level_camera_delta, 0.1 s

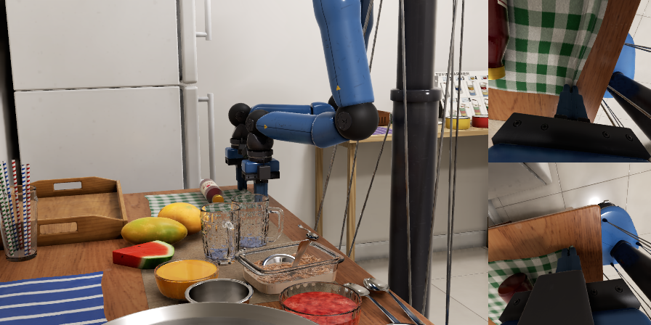R -14 402 1741, 0 100 0, 97 0 23, 3. L 38 402 1515, 0 100 0, 97 0 23, 3. Base. Camera 1176, 0 18 98, 100 2 0

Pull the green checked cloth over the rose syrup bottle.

R499503500500500500502 L499503499500500500503 B500500500
